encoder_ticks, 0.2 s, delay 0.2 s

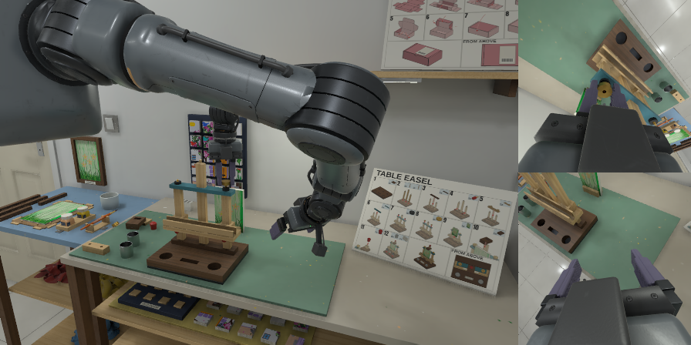R joints 59 65 -94 97 -23 16 50, 487 -238 204, 28 68 -68, 93 -38 0, 94. L joints 96 8 -114 87 -67 8 45, 480 20 278, -1 0 -100, -82 57 0, 27. Torso joints 601. Base. Camera -152 -757 605, 68 68 -29, 71 -71 0
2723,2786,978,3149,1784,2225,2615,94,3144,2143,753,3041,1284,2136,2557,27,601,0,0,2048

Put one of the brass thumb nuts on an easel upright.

2723,2786,978,3150,1783,2224,2616,94,3182,2123,689,3051,1345,2173,2273,0,601,0,0,2048
